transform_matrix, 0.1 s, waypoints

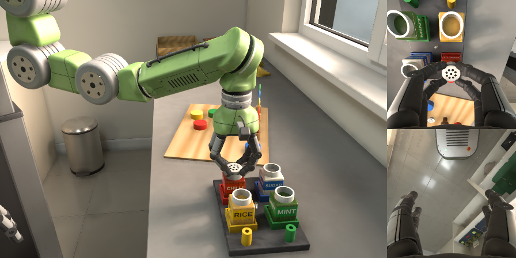R 383 -68 137, 0 0 -100, 0 100 0, 126, tips 18 -74 147, 18 74 147, -18 74 147, -18 -74 147. L 454 434 103, 0 0 -100, -59 -81 0, 16, tips 19 15 146, 18 -17 146, -18 -16 146, -18 15 146. Base. Camera 869 -15 508, -69 56 -46, 64 77 -2
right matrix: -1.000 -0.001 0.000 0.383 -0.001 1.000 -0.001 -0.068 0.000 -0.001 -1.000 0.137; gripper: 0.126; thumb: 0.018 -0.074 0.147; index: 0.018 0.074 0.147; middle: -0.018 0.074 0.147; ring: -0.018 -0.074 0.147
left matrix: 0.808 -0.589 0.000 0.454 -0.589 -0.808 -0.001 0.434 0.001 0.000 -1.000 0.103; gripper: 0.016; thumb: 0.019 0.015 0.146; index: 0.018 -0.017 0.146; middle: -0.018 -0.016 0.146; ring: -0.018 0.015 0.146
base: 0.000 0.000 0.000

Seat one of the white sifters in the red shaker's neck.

right matrix: -1.000 -0.001 0.001 0.383 -0.001 1.000 -0.001 -0.068 -0.001 -0.001 -1.000 0.137
left matrix: 0.807 -0.590 0.000 0.454 -0.590 -0.807 -0.005 0.434 0.003 0.004 -1.000 0.104; gripper: 0.019; thumb: 0.019 0.016 0.146; index: 0.018 -0.019 0.146; middle: -0.018 -0.019 0.147; ring: -0.018 0.016 0.146
